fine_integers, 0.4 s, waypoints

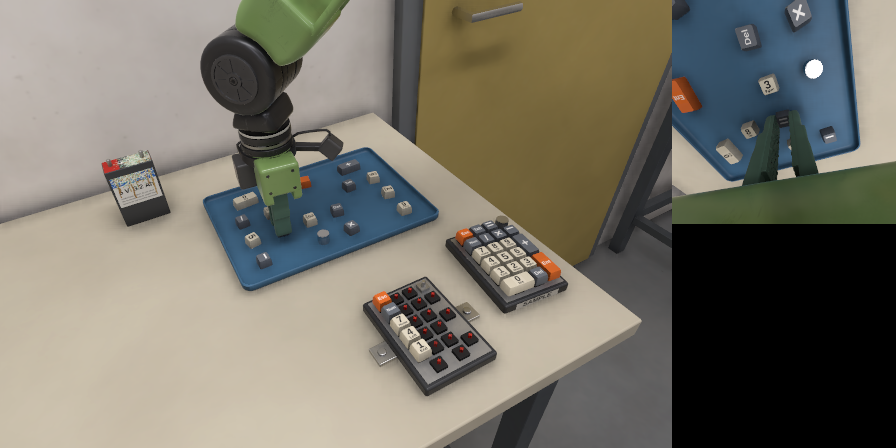R 894 -31 10, 0 0 -100, -60 80 0, 14. Base. Camera 655 434 452, 24 -72 -65, -96 -28 -5
89436,-3085,1018,9885,-29788,-37,1436,0,0,0

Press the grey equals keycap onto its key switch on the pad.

88864,-2832,2616,10661,-29516,-37,0,7,3,-3
